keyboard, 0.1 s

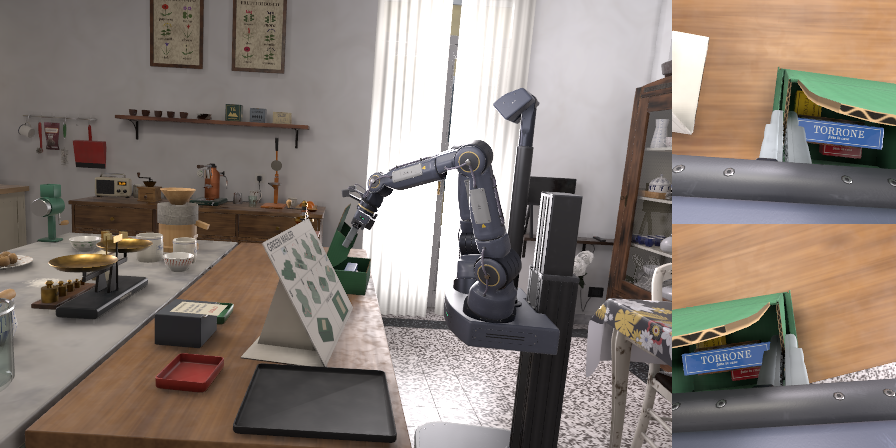R 79 294 1758, -44 89 7, 20 2 98, 2. L 51 293 1561, -44 89 5, 9 -1 100, 2. Base. Camera 463, 1 15 99, 100 -6 0

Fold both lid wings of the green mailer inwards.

R> d7 f8 s1 j5 x2 L> d7 f8 s1 i1 j6 x2
